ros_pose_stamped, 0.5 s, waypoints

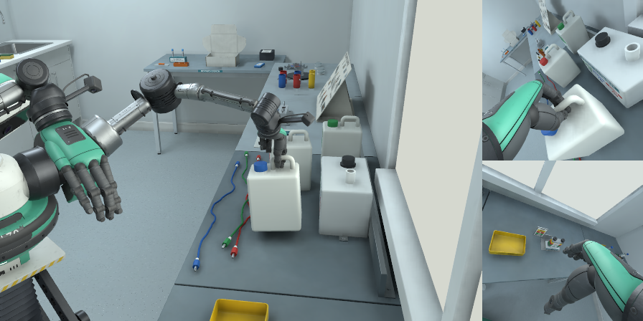R 430 52 1225, 0 0 -100, 100 0 0, 96, tips 15 -12 123, 21 106 124, 4 106 125, -13 107 122, -28 104 102. L 408 628 1069, 0 1 -100, 45 -89 -1, 0, tips 15 -49 121, 24 -51 124, 8 -57 125, -10 -43 56, -22 -42 51. Base. Camera 1068 -303 1600, -59 69 -41, 77 64 -2
right_pose: {position: {x: 0.4300, y: 0.0517, z: 1.2253}, orientation: {x: 0.707, y: 0.707, z: -0.002, w: 0.001}}
right_gripper: {position: 0.0960}
right_thumb: {thumb_x: 0.0150, thumb_y: -0.0120, thumb_z: 0.1231}
right_index: {index_x: 0.0211, index_y: 0.1056, index_z: 0.1242}
right_middle: {middle_x: 0.0040, middle_y: 0.1063, middle_z: 0.1253}
right_ring: {ring_x: -0.0125, ring_y: 0.1067, ring_z: 0.1216}
right_little: {little_x: -0.0281, little_y: 0.1044, little_z: 0.1022}
left_pose: {position: {x: 0.4079, y: 0.6281, z: 1.0693}, orientation: {x: -0.972, y: -0.234, z: -0.001, w: 0.007}}
left_gripper: {position: 0.0000}
left_thumb: {thumb_x: 0.0146, thumb_y: -0.0486, thumb_z: 0.1211}
left_index: {index_x: 0.0238, index_y: -0.0512, index_z: 0.1239}
left_middle: {middle_x: 0.0083, middle_y: -0.0572, middle_z: 0.1246}
left_ring: {ring_x: -0.0099, ring_y: -0.0430, ring_z: 0.0559}
left_little: {little_x: -0.0217, little_y: -0.0416, little_z: 0.0511}
base: {forward: 0.0000, left: 0.0000, turn_left: 0.000}

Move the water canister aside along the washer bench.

right_pose: {position: {x: 0.4283, y: 0.0481, z: 1.2260}, orientation: {x: 0.707, y: 0.707, z: 0.000, w: -0.001}}
left_pose: {position: {x: 0.4650, y: 0.5483, z: 1.0806}, orientation: {x: -0.972, y: -0.234, z: -0.002, w: 0.001}}
left_thumb: {thumb_x: 0.0214, thumb_y: -0.0838, thumb_z: 0.0965}
left_index: {index_x: 0.0183, index_y: -0.0326, index_z: 0.1140}
left_middle: {middle_x: 0.0043, middle_y: -0.0377, middle_z: 0.1128}
left_ring: {ring_x: -0.0102, ring_y: -0.0426, ring_z: 0.0560}
left_little: {little_x: -0.0211, little_y: -0.0410, little_z: 0.0517}
base: {forward: -0.0001, left: -0.0001, turn_left: 0.000}
